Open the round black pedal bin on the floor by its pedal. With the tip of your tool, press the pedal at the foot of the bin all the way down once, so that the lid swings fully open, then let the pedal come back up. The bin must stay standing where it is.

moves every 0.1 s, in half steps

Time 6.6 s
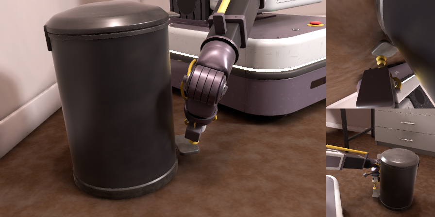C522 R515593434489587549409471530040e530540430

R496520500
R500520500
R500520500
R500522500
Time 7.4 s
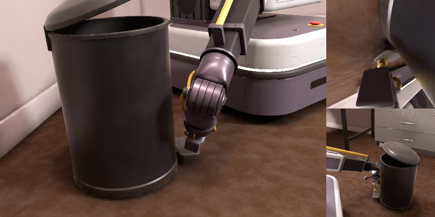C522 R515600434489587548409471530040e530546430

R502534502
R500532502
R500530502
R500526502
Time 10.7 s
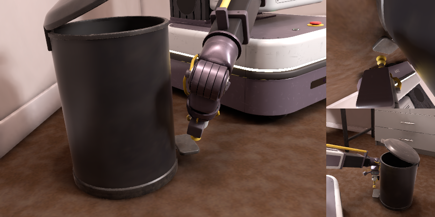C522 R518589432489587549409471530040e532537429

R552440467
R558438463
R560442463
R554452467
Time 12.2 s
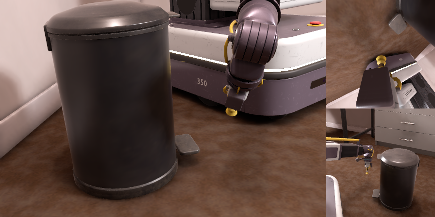C522 R535571421489587549409471530040e548521420

done
